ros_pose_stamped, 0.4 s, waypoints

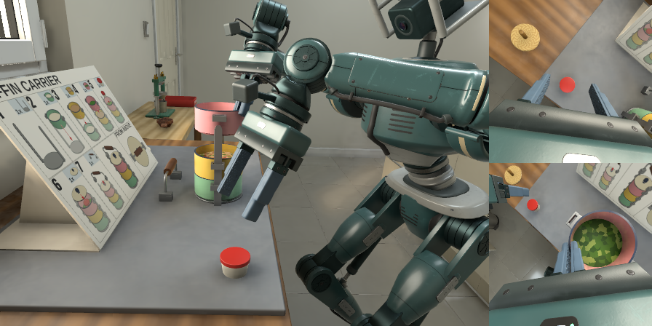R 512 8 216, 39 28 -88, 56 -83 -1, 4. L 601 244 137, 49 5 -87, 11 -99 0, 75. Base. Camera 754 648 349, -35 -87 -34, -93 36 4
right_pose: {position: {x: 0.5124, y: 0.0078, z: 0.2159}, orientation: {x: -0.927, y: -0.285, z: -0.232, w: 0.077}}
right_gripper: {position: 0.0042}
left_pose: {position: {x: 0.6009, y: 0.2436, z: 0.1374}, orientation: {x: -0.966, y: -0.052, z: -0.255, w: 0.012}}
left_gripper: {position: 0.0750}
base: {forward: 0.0000, left: 0.0000, turn_left: 0.000}

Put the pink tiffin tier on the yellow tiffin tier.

right_pose: {position: {x: 0.5136, y: 0.0067, z: 0.2014}, orientation: {x: -0.927, y: -0.285, z: -0.234, w: 0.075}}
right_gripper: {position: 0.0003}
left_pose: {position: {x: 0.6008, y: 0.2436, z: 0.1375}, orientation: {x: -0.966, y: -0.052, z: -0.255, w: 0.012}}
base: {forward: -0.0001, left: 0.0001, turn_left: 0.000}
